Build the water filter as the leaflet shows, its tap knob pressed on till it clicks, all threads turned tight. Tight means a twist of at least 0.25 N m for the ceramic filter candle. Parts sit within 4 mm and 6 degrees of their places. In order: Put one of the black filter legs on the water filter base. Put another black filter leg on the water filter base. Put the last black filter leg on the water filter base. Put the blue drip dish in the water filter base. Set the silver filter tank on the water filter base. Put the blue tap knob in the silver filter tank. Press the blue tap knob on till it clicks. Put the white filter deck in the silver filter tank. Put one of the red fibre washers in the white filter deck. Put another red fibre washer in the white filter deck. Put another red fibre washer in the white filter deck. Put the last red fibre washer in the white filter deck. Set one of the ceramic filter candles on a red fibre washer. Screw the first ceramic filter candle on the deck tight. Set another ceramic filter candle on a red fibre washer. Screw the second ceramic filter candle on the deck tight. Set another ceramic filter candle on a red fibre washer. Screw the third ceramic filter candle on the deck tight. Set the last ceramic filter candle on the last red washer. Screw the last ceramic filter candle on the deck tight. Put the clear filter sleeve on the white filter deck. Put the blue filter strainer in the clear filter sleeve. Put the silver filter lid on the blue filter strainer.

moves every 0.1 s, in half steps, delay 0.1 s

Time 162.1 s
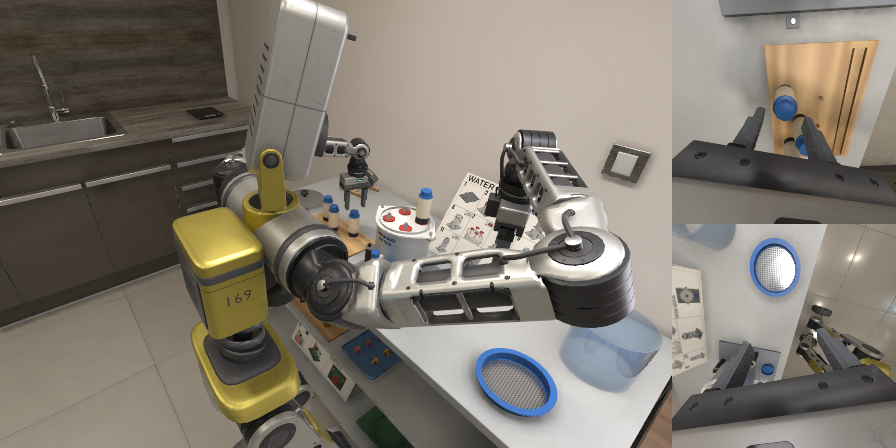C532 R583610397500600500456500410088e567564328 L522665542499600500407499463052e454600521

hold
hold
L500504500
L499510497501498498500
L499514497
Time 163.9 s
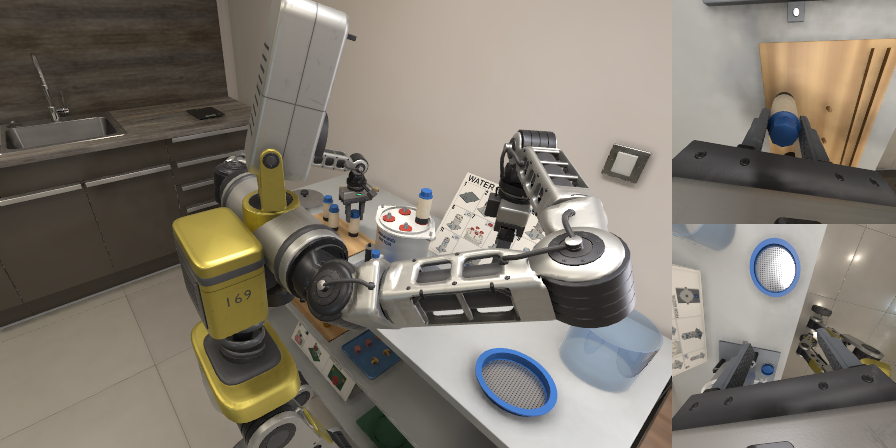C532 R583610397500600500456500410088e567564328 L522677541500600500408500462039e455605520

L500486500500500500490
L500460500500500500490
L504426497500492500500
L506398494500478500500
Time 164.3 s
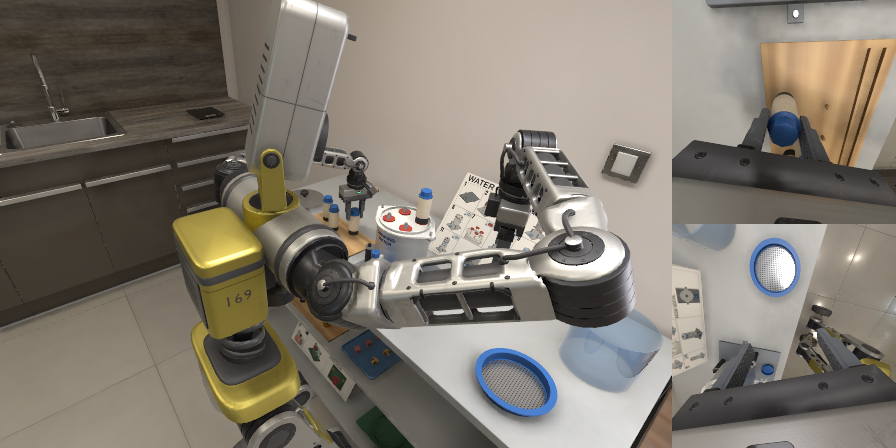C532 R583610398500600500456500410088e567564328 L522673541500600500408500462039e454603521

L509388489500452500500e496454500
L511396483498422499500e507456499
L516410479498404499500e511464497
L520424477500398500500e516470495
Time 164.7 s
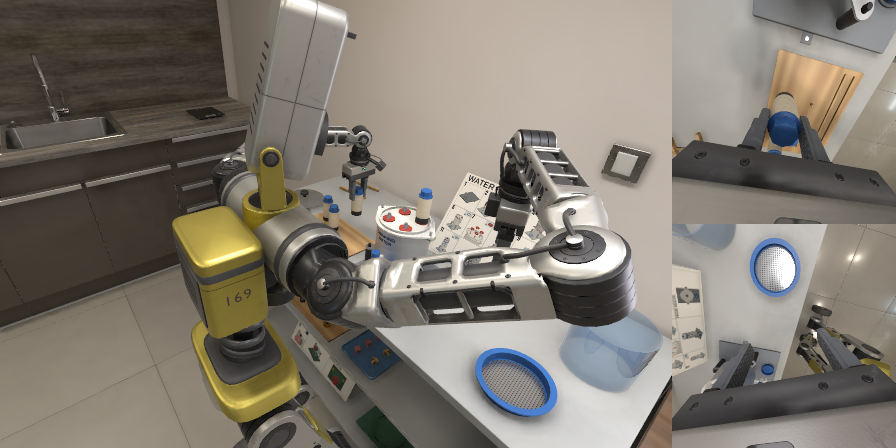C532 R583610397500600500456500410088e567564328 L524650539501600500427500431039e454594521

L524432472500396500500e522470494
L526438469499396502500e530470491
L528444465499396502500e531472490
L533452461500396500500e534476489
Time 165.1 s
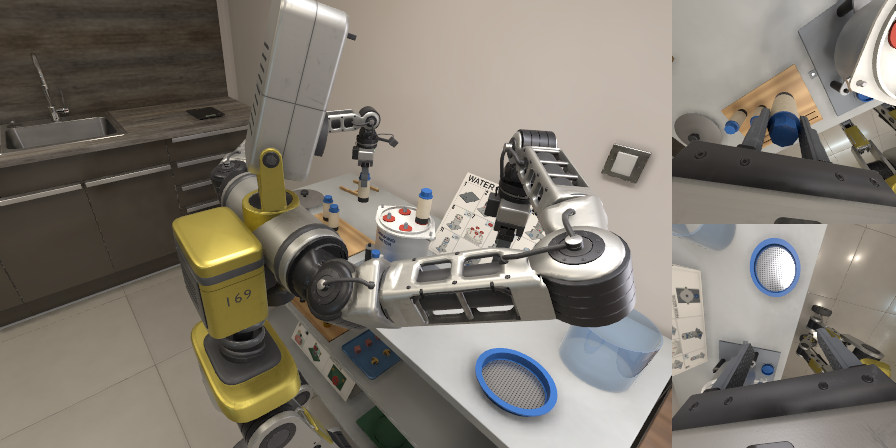C532 R583610397500600500456500410088e567564328 L529635533500600500498500400039e458587519

L537456459500396500500e533476486
L537460459500396500500e538474485
L539462455500396500500
L541462454500396500500
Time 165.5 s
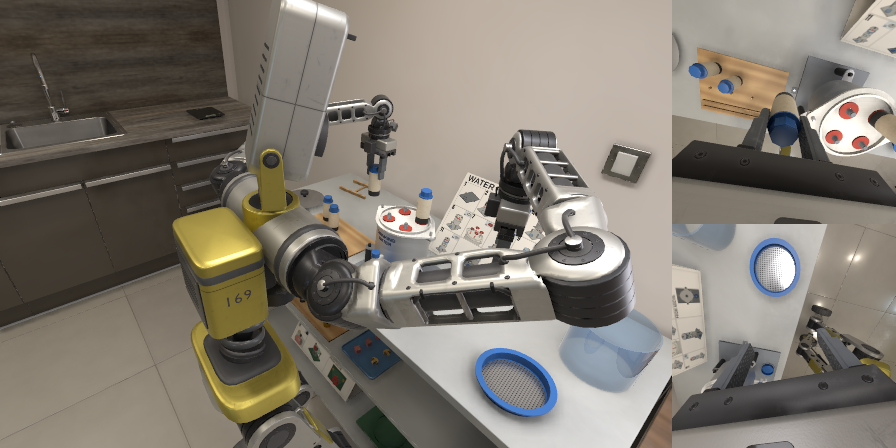C532 R583610397500600500456500410088e567564328 L536626525500600500562500422039e466582516

L543462451500396500500
L546464450500396500500
L549468445500396500500
L554470439500398500500
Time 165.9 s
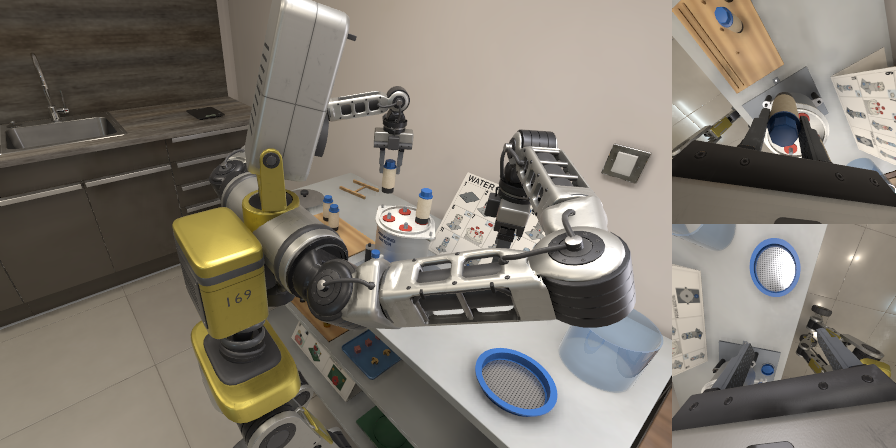C532 R583610397500600500456500410088e567564328 L546617513500600500600500500039e476577511

L550490443500416500500
L538522457498446499500
L522540476498472499500
L509538491500488500500
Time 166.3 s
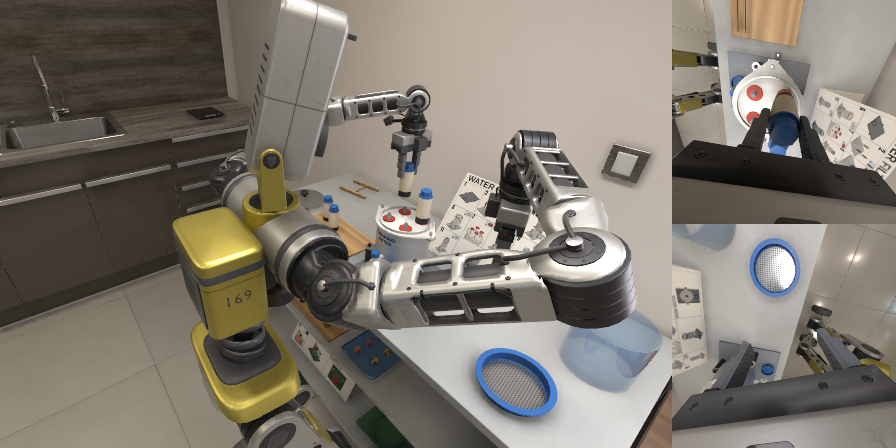C532 R583610397500600500456500410088e567564328 L556614502500600500584500554039e486574504

L501524498
L498510499
L500502500
hold
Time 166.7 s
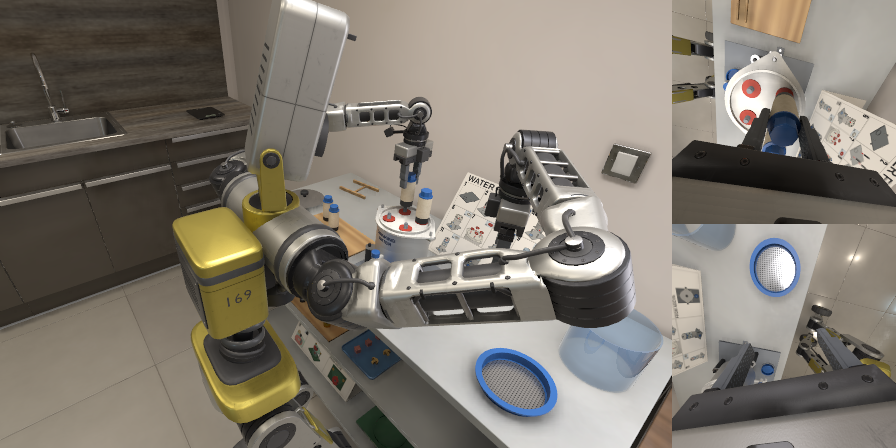C532 R583610397500600500456500410088e567564328 L558621500500600500579500562039e486577505

hold
L498502499500502500500
L500506500500504500500
L500514500
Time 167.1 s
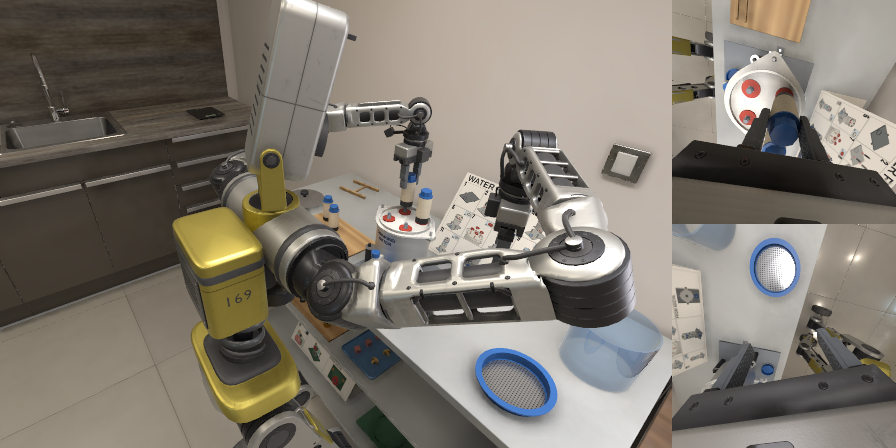C532 R583610397500600500456500410088e567564328 L558621500500600499579500561039e486577505

L500518500
L500520500
L500518500
L500510500
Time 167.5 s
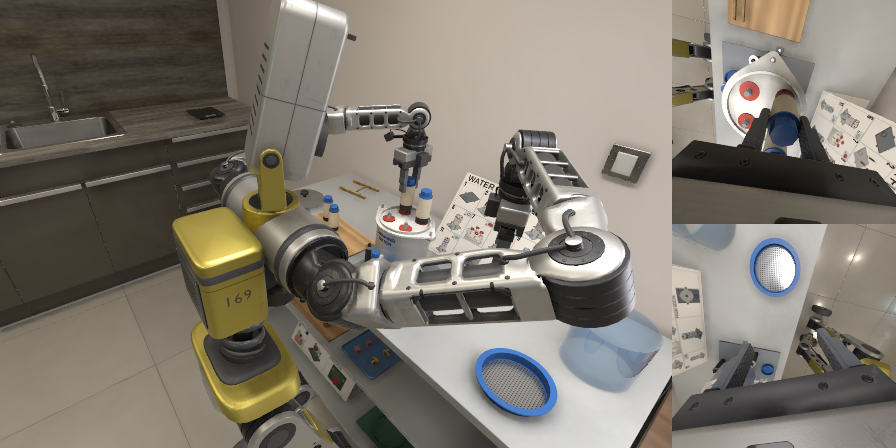C532 R583610397500600500456500410088e567564328 L558625500500600500580500560039e486579505

L500502500
L500502500
hold
L500502500502508501500
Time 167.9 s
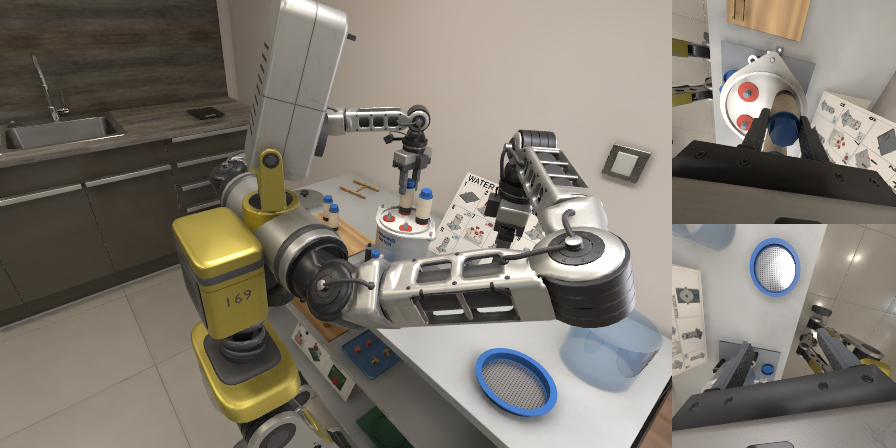C532 R583610397500600500456500410088e567564328 L558626500500600499580500560039e486579506

L500502500502550501500
L500502500502596501500
L500502500502614501500e501500498
L500502500502616501500
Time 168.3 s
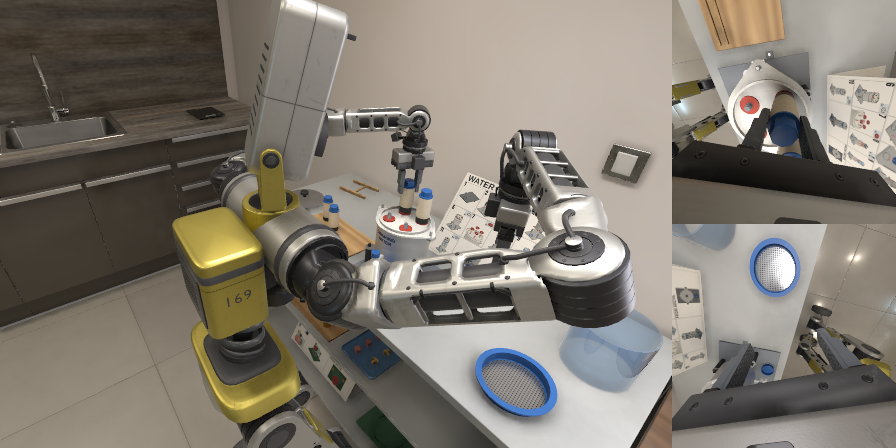C532 R583610397500600500456500410088e567564328 L558626500500600499596500527039e487580506

L500502500502618501500
L500502500500618500500
L500502500500618500500
L500502500501618498500
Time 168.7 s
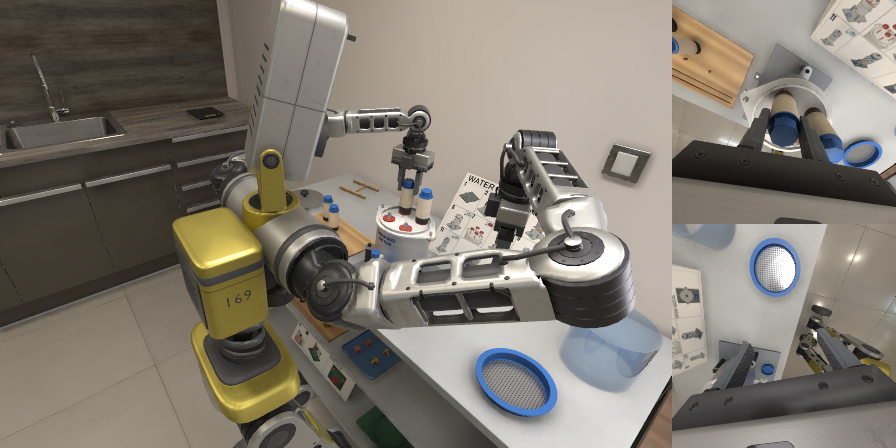C532 R583610397500600500456500410088e567564328 L558626500499600500574500433039e487581506

L499502502501618498500
L499502502500618500500
L500502500501616498500
L500502500501616498500
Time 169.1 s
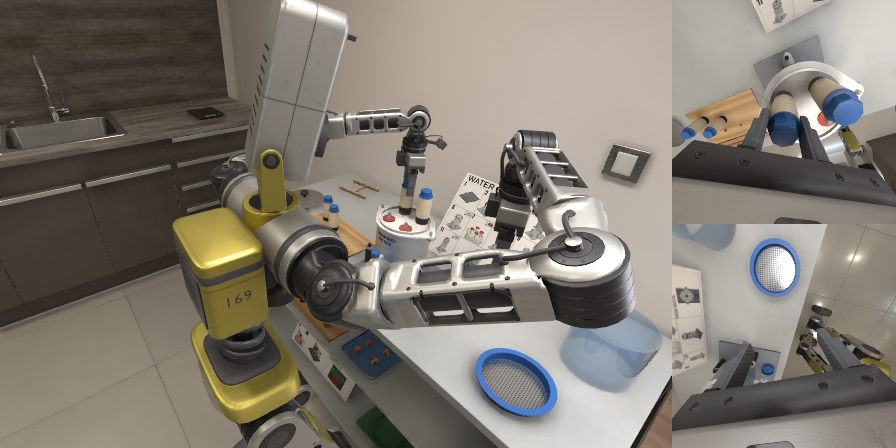C532 R583610397500600500456500410088e567564328 L558626500500600500493500400039e487582506

L500502500500618500500
L500502500501618498500
L500502500501618498500
L502502501501618498500
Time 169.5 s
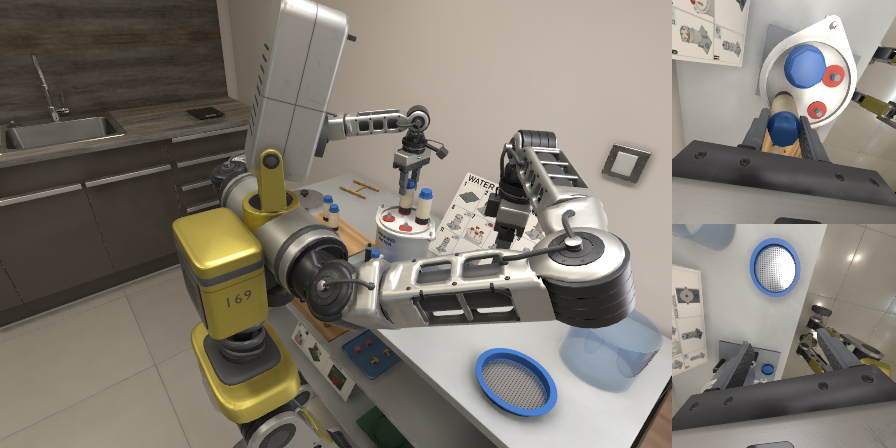C532 R583610397500600500456500410088e567564328 L558627500500600500418500443039e487584506

L502502501501618498500
L502502501501616498500e499500502
L502502501501616498500
L502502501501618498500
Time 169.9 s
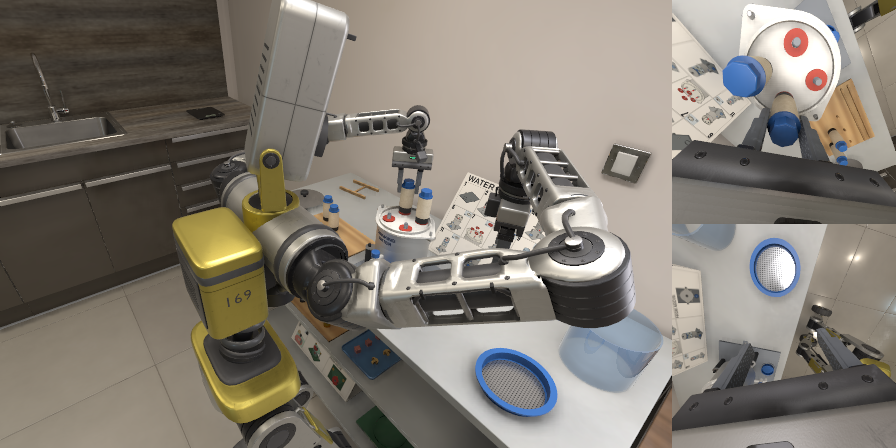C532 R583610397500600500456500410088e567564328 L558627500500600500404500528039e487585506

L502502501501618498500
L502502501500610500500
L502502501498568499500
hold
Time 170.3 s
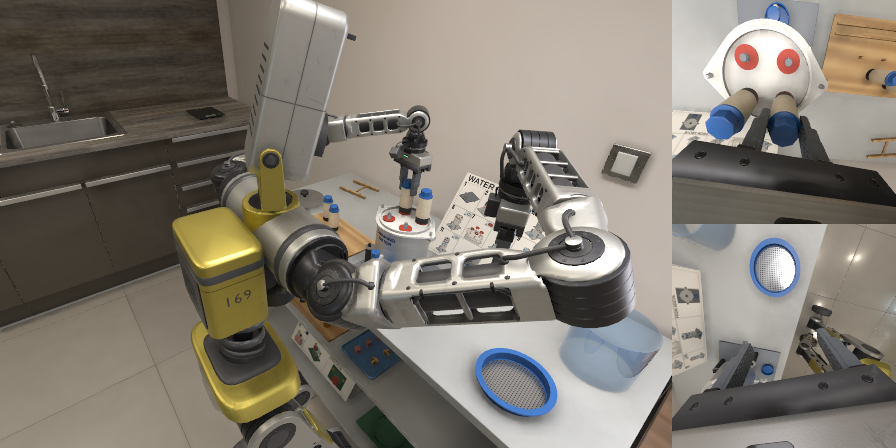C532 R583610397500600500456500410088e567564328 L558627500500600500456500590039e487585506

hold
hold
L500502500500500500511
hold
L501502498498500499500
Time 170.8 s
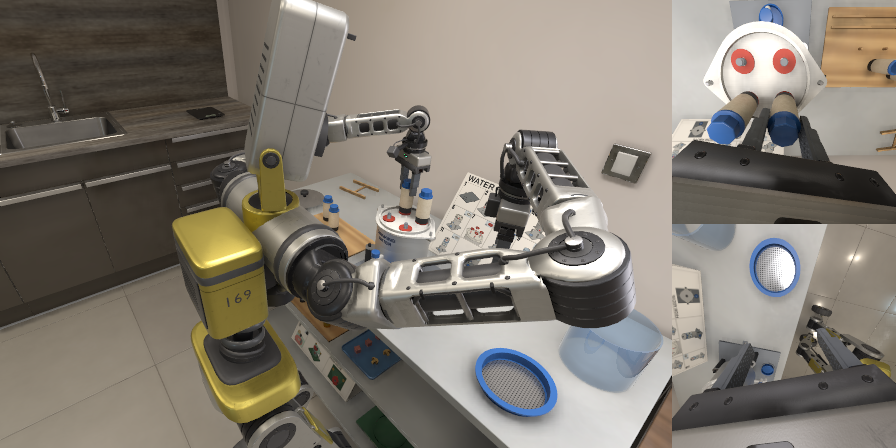C532 R583610397500600500456500410088e567564328 L558627500500600500459500591039e487585506

hold
L500500500500474500500
L500500500500428500500
L500500500500396500500
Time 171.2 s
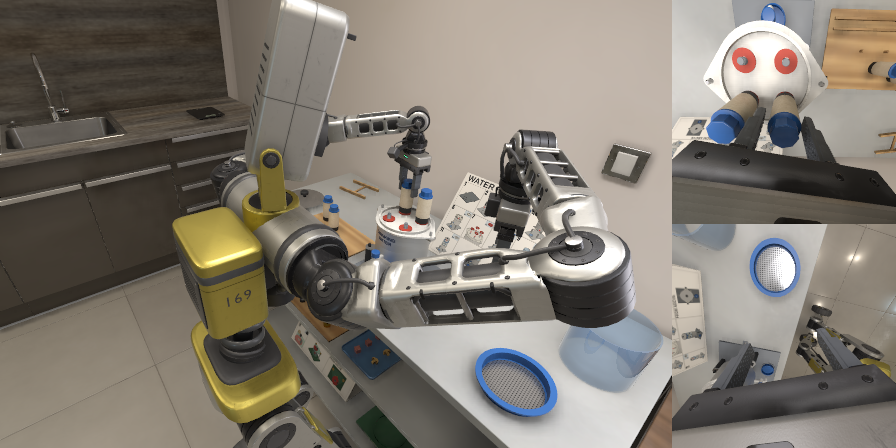C532 R583610397500600500456500410088e567564328 L558627500500600499452501588050e487586507

L499500502500386500500
L499500502500386500500
L500500500500386500500e498490499
L500498500501386498500
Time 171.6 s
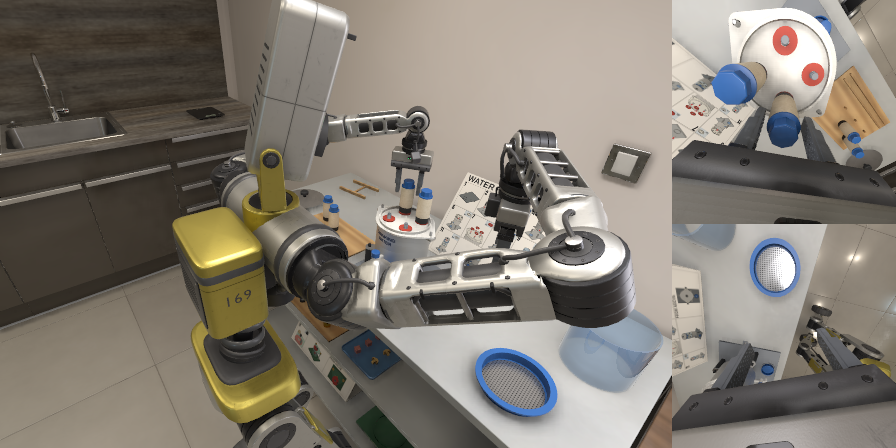C532 R583610397500600500456500410088e567564328 L558627500500600500403500524050e487585507

L500498500501386498500
L500500500498386499500
L500500500498384499500
L500500500500384500500
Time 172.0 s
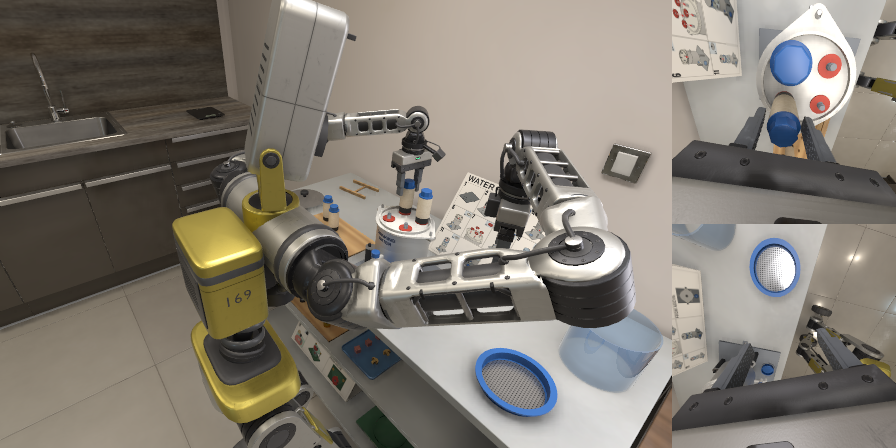C532 R583610397500600500456500410088e567564328 L558627500501600501419501441050e486584507

L500500500500386500500
L500500500500386500500
L500500500500386500500
L501500498500386500500e500488496
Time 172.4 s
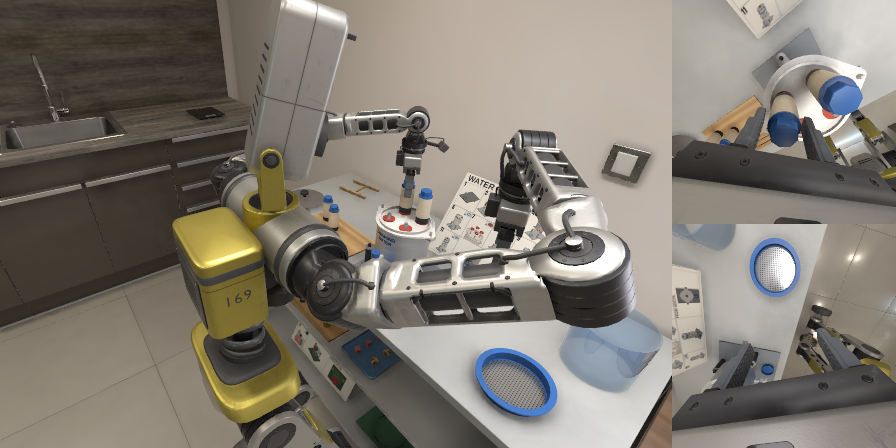C532 R583610397500600500456500410088e567564328 L558627500500600501483501401050e487583506

L501500498500386500500
L500500500500386500500
L500500500500384500500
L500500500498384499500
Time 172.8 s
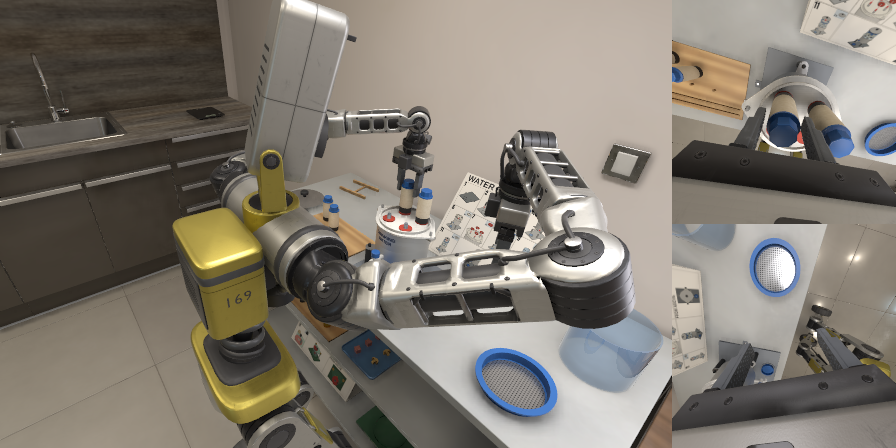C532 R583610397500600500456500410088e567564328 L558627500500600501573501431050e487581506

L500500500498386499500
L500500500500386500500
L500500500500386500500
L500500500500412500500
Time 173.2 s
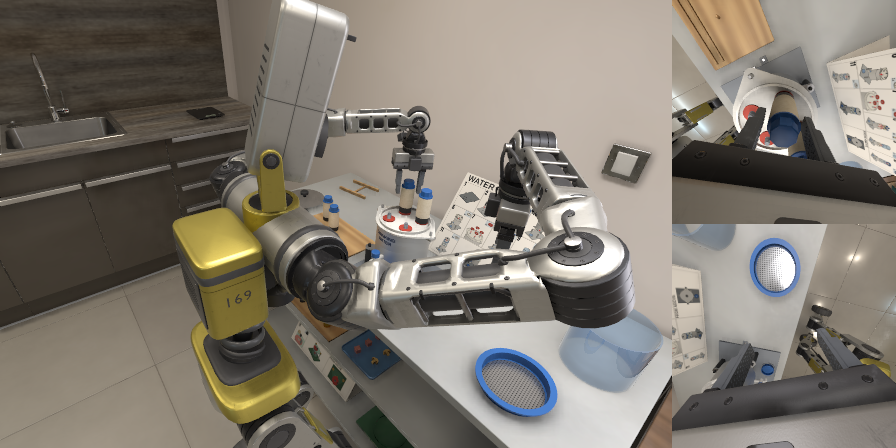C532 R583610397500600500456500410088e567564328 L558627500500600500599500512050e486580506

L500500500499458502500
L500500500
L500500500500500500500
hold
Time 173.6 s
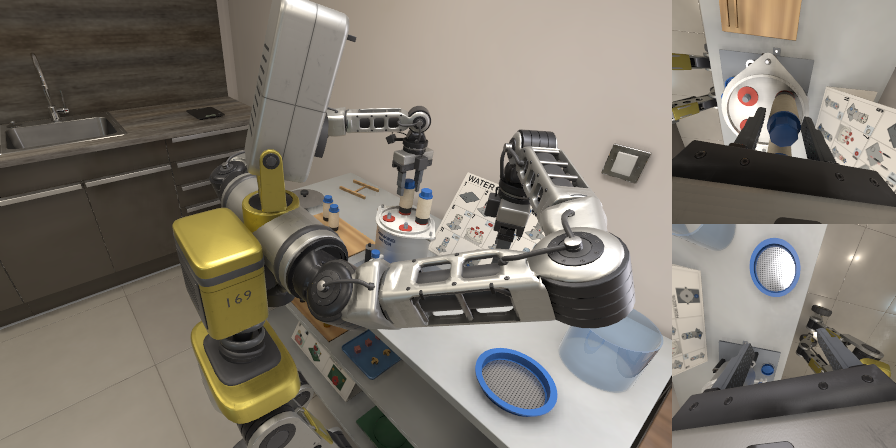C532 R583610397500600500456500410088e567564328 L558627500499600499586501550050e487580505

L500500500500500500460
L500500500500500500460
L500500500500500500461
hold
L500500500500528500500
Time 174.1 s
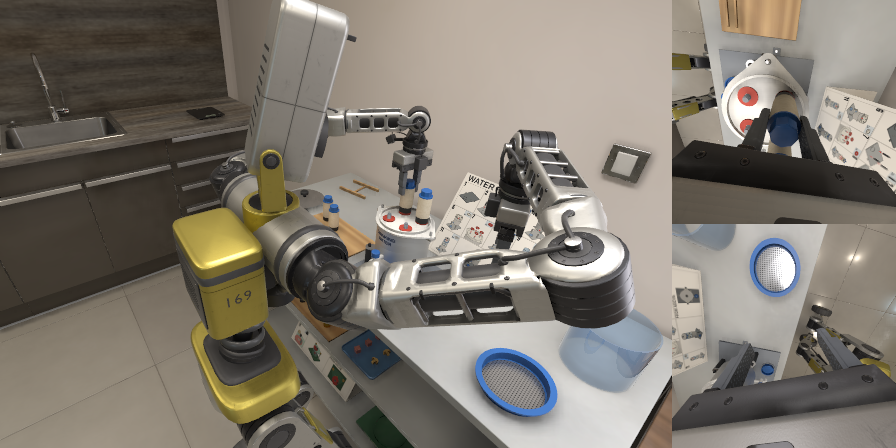C532 R583610397500600500456500410088e567564328 L558627500500600499586501551039e487580505

L500500500500576500500
L500500500500606500500
L500500500500614500500
L500500500500618500500
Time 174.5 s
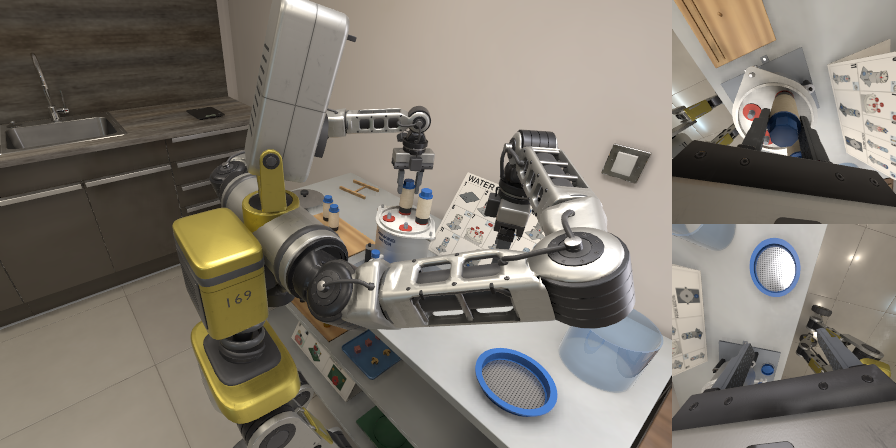C532 R583610397500600500456500410088e567564328 L558627500499600500600501493039e487581505

L500500500500618500500
L500500500500618500500e497498501
L500500500500618500500
L500500500500616500500
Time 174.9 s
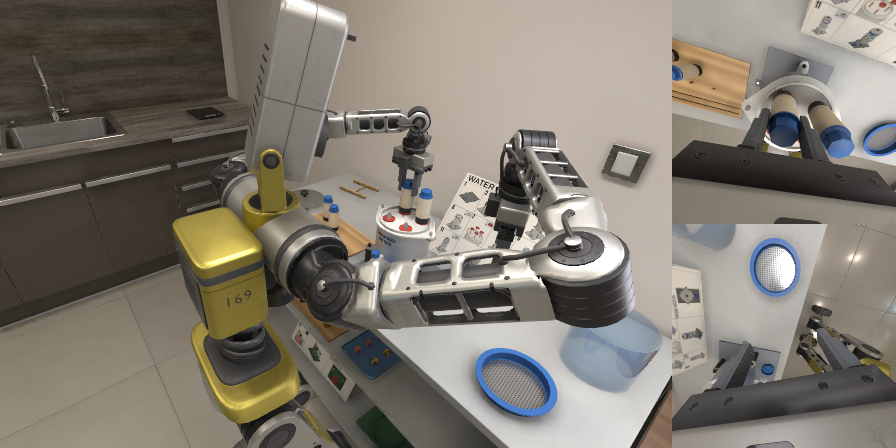C532 R583610397500600500456500410088e567564328 L558627500499600500557501418039e487581506

L500500500500616500500
L500500500500618500500
L500500500500618500500
L500500500500618500500
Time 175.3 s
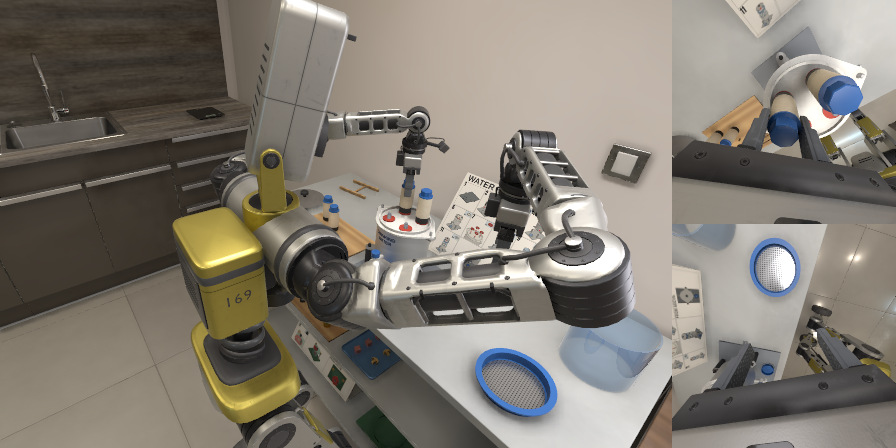C532 R583610397500600500456500410088e567564328 L558627500500600501482501402039e487583506

L500500500500618500500
L500500500500618500500
L501500498500616500500
L501500498500616500500
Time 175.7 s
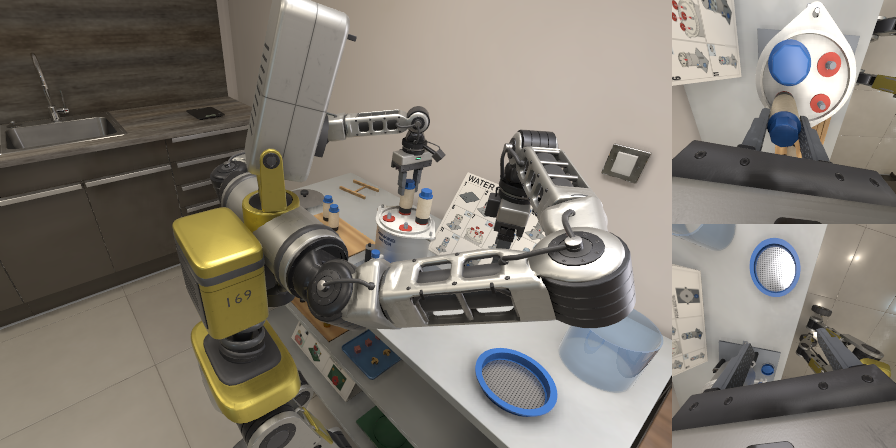C532 R583610397500600500456500410088e567564328 L558627500500600501407501463039e487584507

L501500498500618500500
L501500498500618500500
L501500498500618500500
L501500498500618500500
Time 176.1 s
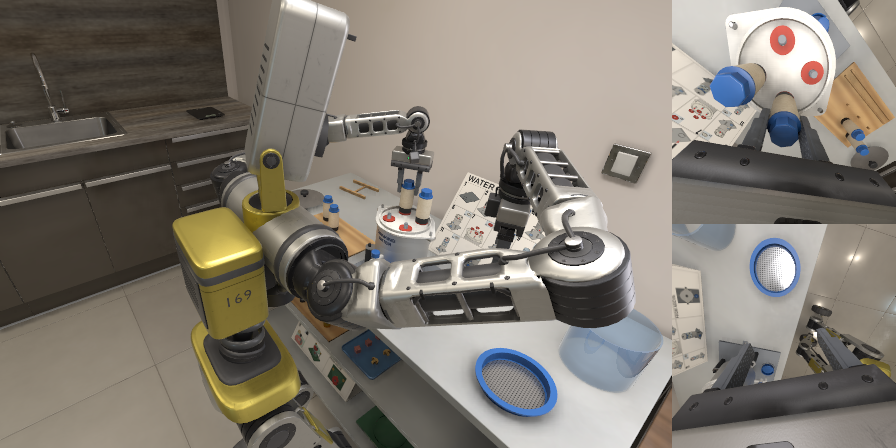C532 R583610397500600500456500410088e567564328 L558627500501600500413501549039e487585507

L500500500500618500500
L500500500500590500500
L500500500500542500500
hold
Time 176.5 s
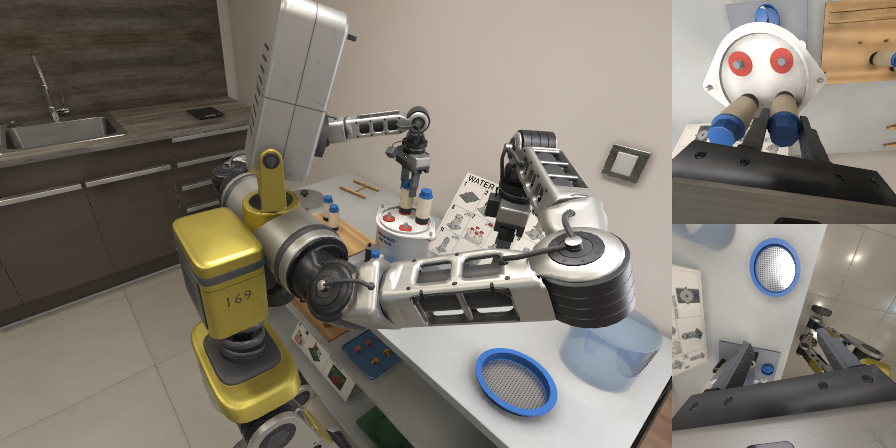C532 R583610397500600500456500410088e567564328 L558627500501600500465501594039e487586507

hold
L500500500500500500511
hold
hold
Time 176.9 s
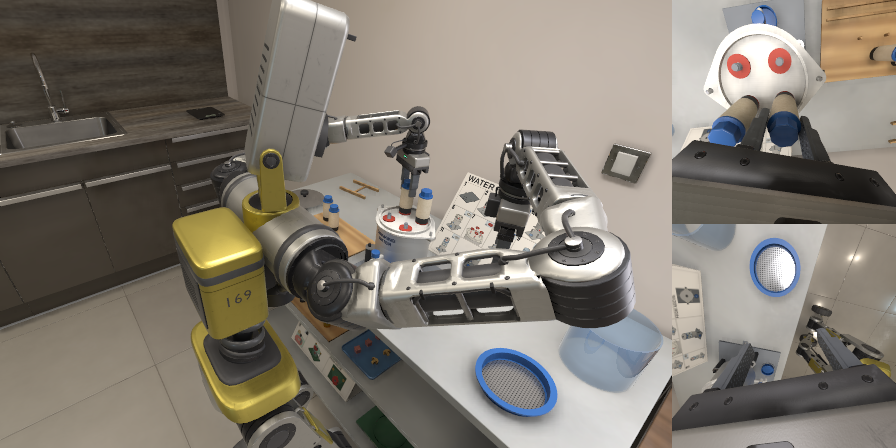C532 R583610397500600500456500410088e567564328 L558627500500600500470501595041e487586507

hold
L500500500500492500500
L500500500500450500500e496490500
L500500500500406500500
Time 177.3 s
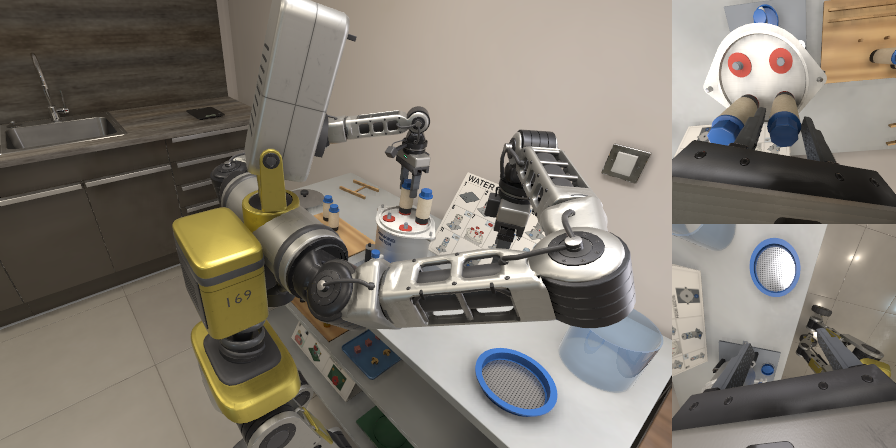C532 R583610397500600500456500410088e567564328 L558627500500600500463501593050e487586507

L500500500500386500500
L500500500500384500500
L500500500500384500500
L499500502500382500500
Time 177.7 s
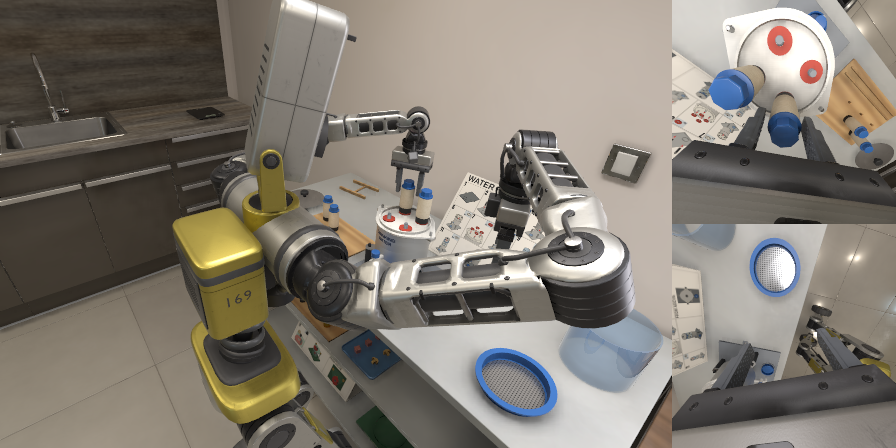C532 R583610397500600500456500410088e567564328 L558627500501600500410501543050e487585506

L497500501498382499500
L498500499498382499500
L500500500500384500500
L500500500500384500500
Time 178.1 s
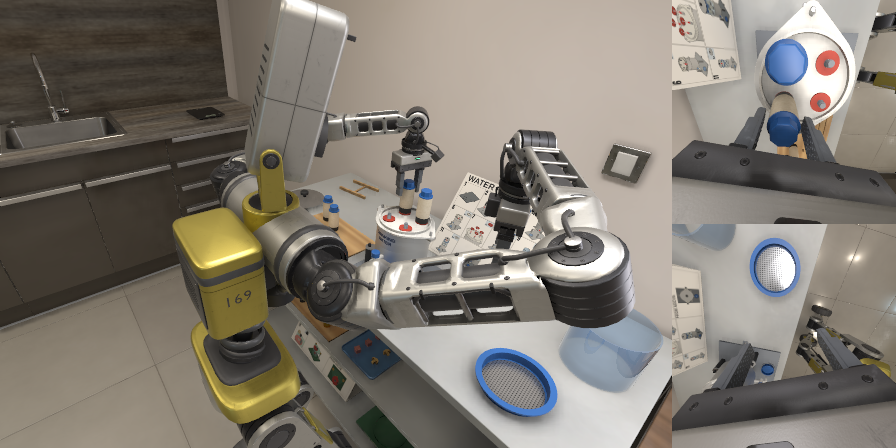C532 R583610397500600500456500410088e567564328 L558627500501600500416501446050e486584507

L500500500500382500500
L500500500500382500500
L501500498500384500500
L500500500500384500500e499486497
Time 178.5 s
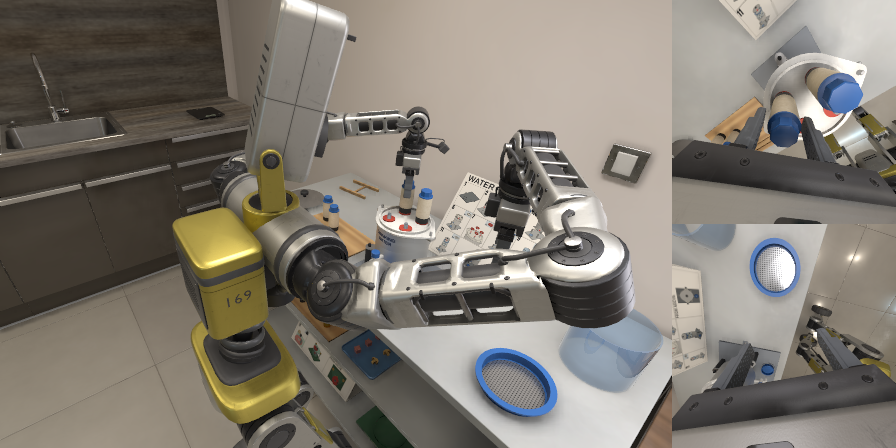C532 R583610397500600500456500410088e567564328 L558627500500600501489501401050e487583506

L500500500500382500500
L500500500500382500500
L500500500500382500500
L500498500500384500500
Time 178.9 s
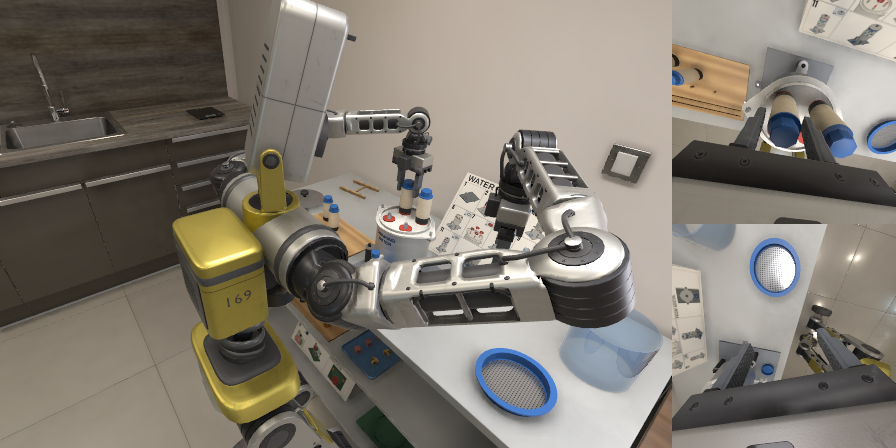C532 R583610397500600500456500410088e567564328 L558627500500600501563501422050e487581506

L501500498500384500500
L501500498500382500500
L500500500500382500500
L500500500500392500500
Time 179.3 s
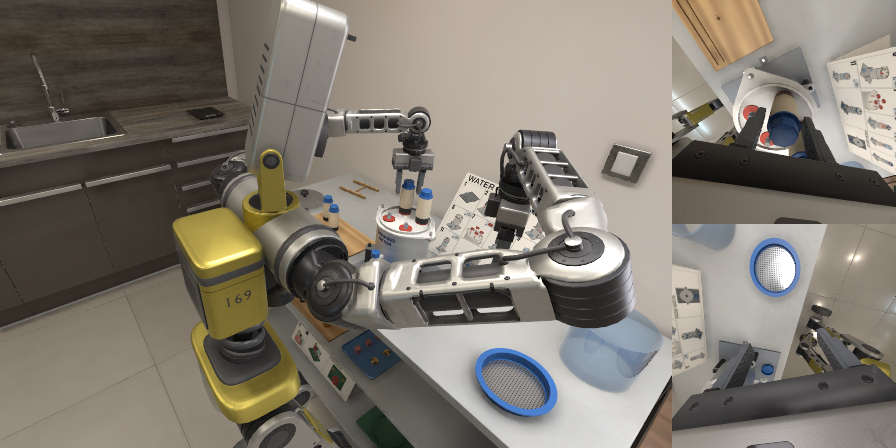C532 R583610397500600500456500410088e567564328 L558627500500600500599500512050e487580505

L500500500500432500500
hold
hold
hold
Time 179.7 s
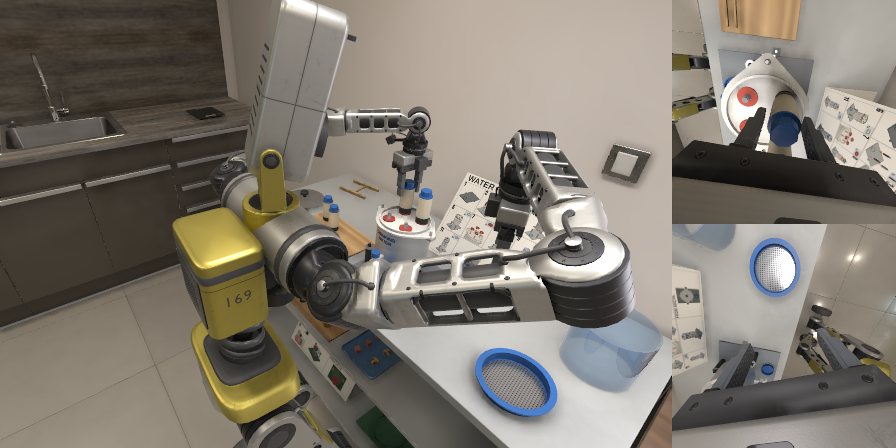C532 R583610397500600500456500410088e567564328 L558627500500600500586500550050e487579505

L500500500500500500460
L500500500500500500460
L500500500500500500460
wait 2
L500500500500500500461
hold
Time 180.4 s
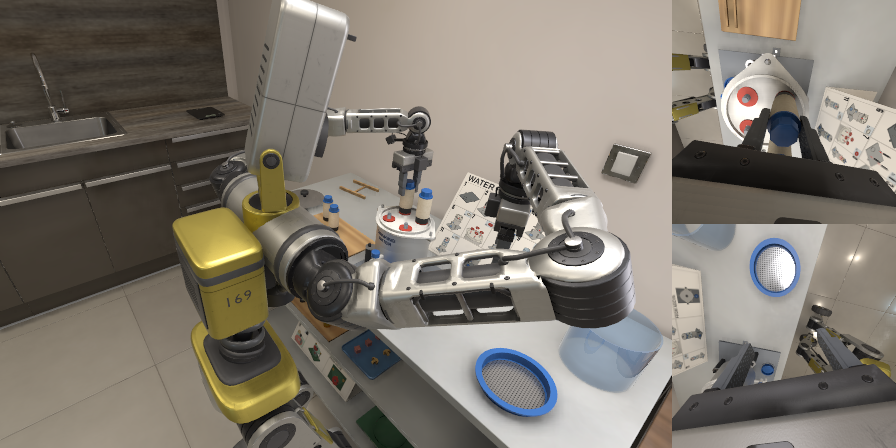C532 R583610397500600500456500410088e567564328 L558627500500600500586500551039e487579505

hold
L500500500500528500500
L499500502500574500500
L499500502500606500500
L500500500500616500500
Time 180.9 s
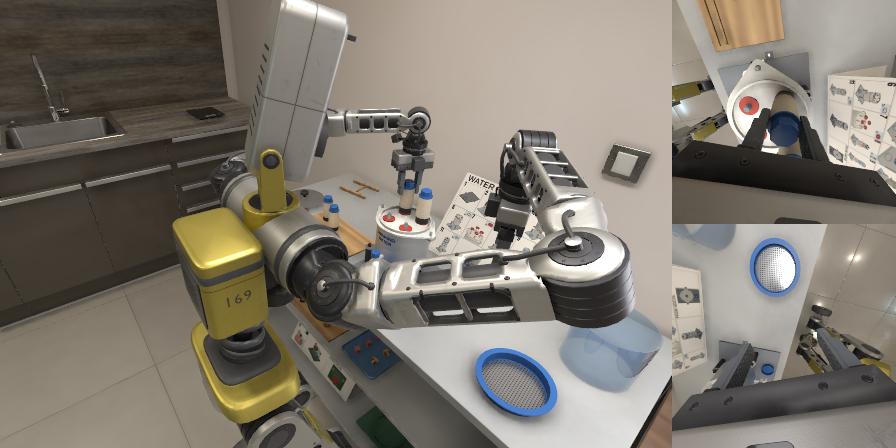C532 R583610397500600500456500410088e567564328 L558627500500600500597500526039e487580506

L500500500500618500500
L500500500500618500500
L499500502500616500500
L500500500500616500500
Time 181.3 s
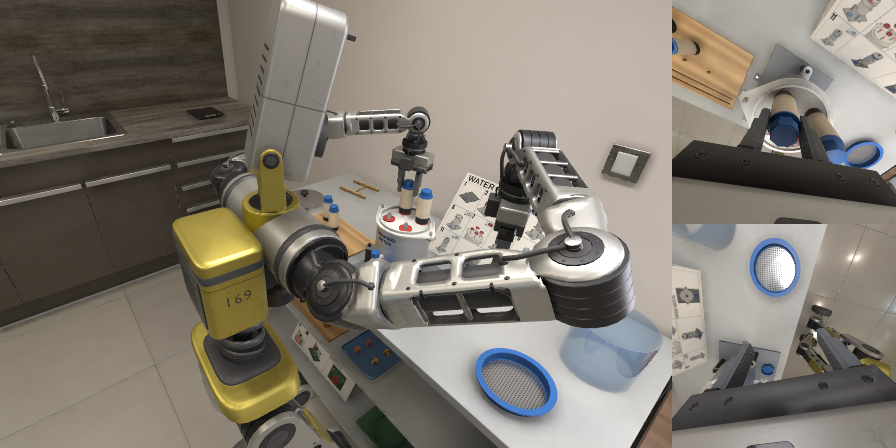C532 R583610397500600500456500410088e567564328 L558627500500600500581500441039e487582506

L500500500500618500500
L500500500500618500500
L500500500500618500500e500498500
L502500501500618500500
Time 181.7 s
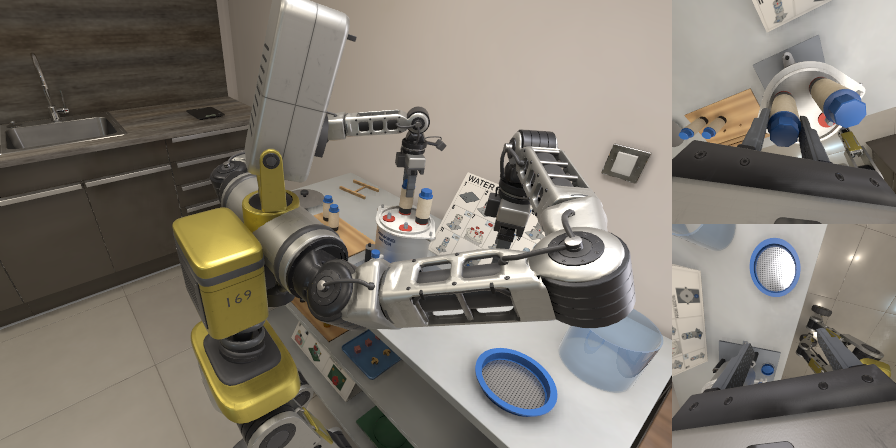C532 R583610397500600500456500410088e567564328 L558627500500600500494500400039e487583506

L502500501500618500500
L500500500501616498500
L501500498501616498500
L501502498501618498500
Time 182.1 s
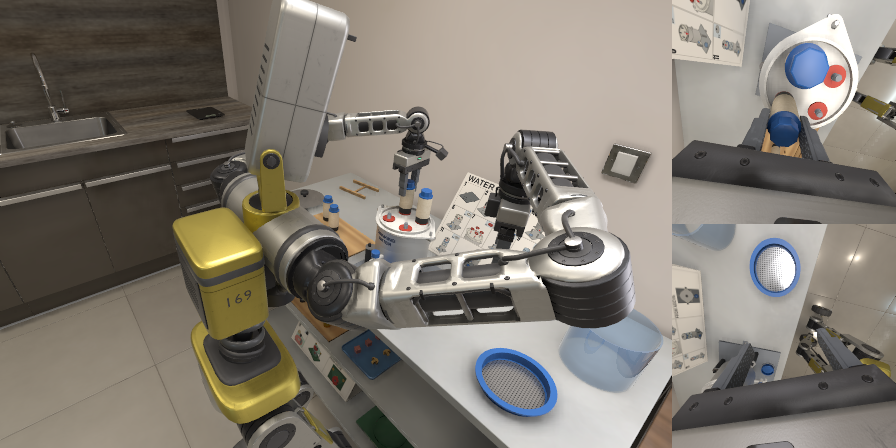C532 R583610397500600500456500410088e567564328 L558627500500600500418501442039e486584507

L501502498501618498500
L501500498501618498500
L501502498501618498500
L501502498501618498500
